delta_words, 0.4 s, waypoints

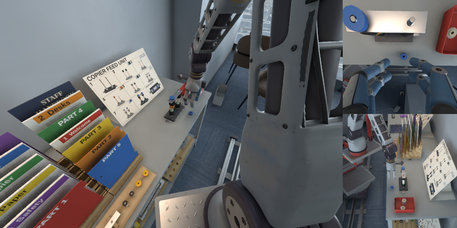R 109 455 517, -1 100 1, 47 0 88, 41, tips 18 -28 146, 18 29 146, -18 28 147, -18 -28 146. Head -9 47. Camera 574, 0 73 68, 100 0 0

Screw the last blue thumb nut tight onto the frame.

R right 24 down 58 away 18 ccw 48 tipright 1 close 1t500499500i500500500m500500500r500500500 E499500
